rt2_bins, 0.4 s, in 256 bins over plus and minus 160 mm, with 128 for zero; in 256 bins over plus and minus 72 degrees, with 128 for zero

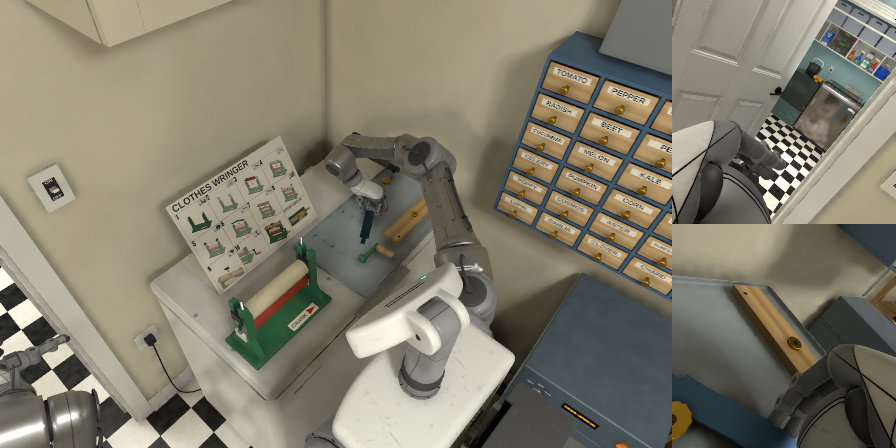R 596 -530 29, 0 -1 -100, -85 -53 1, 26, tips 15 26 134, 26 68 135, 7 68 135, -11 44 65. L 605 420 376, 62 -65 -44, -69 -72 7, 104, tips 9 10 133, 25 -112 135, 6 -113 135, -11 -113 131. Base. Camera -74 335 1124, 47 -49 -73, -71 -70 1

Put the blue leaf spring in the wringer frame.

0 125 126 136 128 128 128 228 128 128 128 128 128 128 128 128 128 128 129 126 128 128 128 128 128 128 0 128 128 128 128 128 128 128 128 128 128 128 128 128 128 128
